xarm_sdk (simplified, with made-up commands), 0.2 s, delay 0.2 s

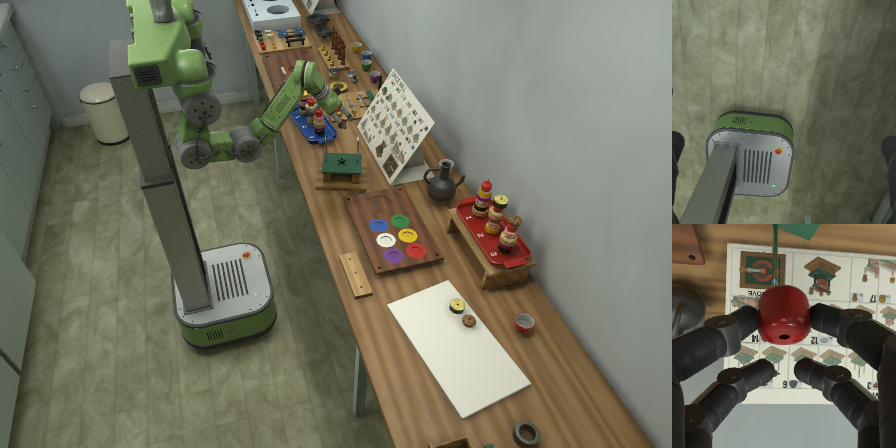R 566 -137 1135, 57 7 -82, -12 99 0, 26, tips 18 -21 146, 18 21 147, -18 14 145, -18 -14 144. L 96 750 1008, 0 0 -100, 100 10 0, 126, tips 18 74 147, 18 -74 147, -18 -74 147, -18 74 147. Base. Camera 89 -1587 2141, 21 67 -71, 96 -29 0
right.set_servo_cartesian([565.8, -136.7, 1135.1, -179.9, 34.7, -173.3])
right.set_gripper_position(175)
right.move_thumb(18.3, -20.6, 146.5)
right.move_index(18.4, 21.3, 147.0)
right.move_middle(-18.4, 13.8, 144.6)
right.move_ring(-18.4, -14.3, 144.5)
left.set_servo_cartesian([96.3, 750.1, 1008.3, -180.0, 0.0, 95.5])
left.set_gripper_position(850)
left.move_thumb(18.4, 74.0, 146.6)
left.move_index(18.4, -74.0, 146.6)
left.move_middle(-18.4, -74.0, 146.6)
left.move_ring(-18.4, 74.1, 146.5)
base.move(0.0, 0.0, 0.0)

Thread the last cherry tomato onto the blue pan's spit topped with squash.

right.set_servo_cartesian([565.0, -136.3, 1135.6, -179.9, 34.7, -173.3])
right.set_gripper_position(74)
right.move_thumb(18.3, -15.4, 145.2)
right.move_index(18.4, 12.8, 144.3)
right.move_middle(-18.4, 13.7, 144.7)
right.move_ring(-18.4, -14.2, 144.5)
left.set_servo_cartesian([95.4, 750.7, 1007.9, -180.0, 0.0, 95.5])
base.move(-1.1, 94.4, 0.2)
